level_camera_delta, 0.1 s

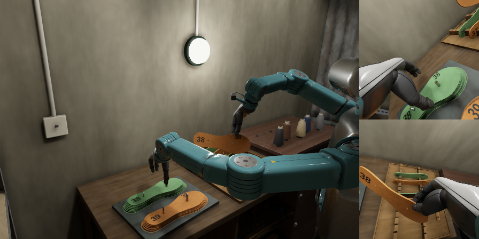R 250 390 1030, -18 94 -29, -5 28 96, 0, tips 15 39 124, 24 53 125, 6 53 125. L -74 508 878, 1 99 12, 53 10 -84, 78, tips 15 0 124, 24 -93 125, 6 -93 125. Base. Camera 614, 0 30 95, 100 0 0

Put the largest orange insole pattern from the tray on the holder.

R464492478472530506500t502516494i498492497m499493497 L542460521521531504504t500502500i500498500m500497500 B500500500
